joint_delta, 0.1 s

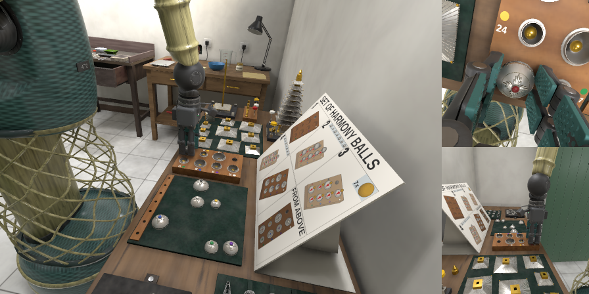R joints 139 -4 15 126 -26 -15 42, 570 -89 49, 0 0 -100, -6 -100 0, 37. Torso joints 577. Camera 705 -696 429, -4 86 -52, 99 10 8

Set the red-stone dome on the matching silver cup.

R498500499500500501500510
